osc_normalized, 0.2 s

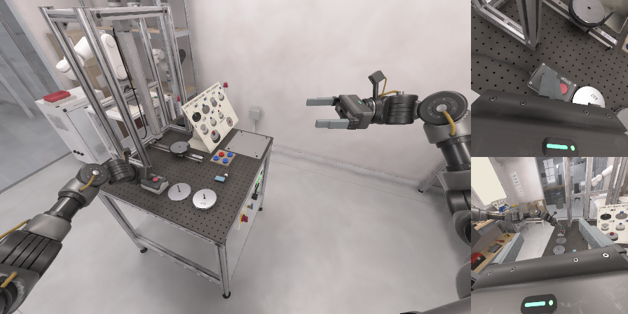R 547 -331 1239, 29 95 -7, 96 -29 3, 110. L 792 254 878, 68 -15 -72, -22 -98 0, 0. Base. Camera 134 -18 1476, 74 -16 -65, -21 -98 0

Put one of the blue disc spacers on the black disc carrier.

[0.000, 0.000, 0.000, 0.000, 0.000, 0.000, -1.00, 0.001, 0.004, 0.052, 0.000, 0.000, 0.000, 1.00, 0.000, 0.000, 0.000]
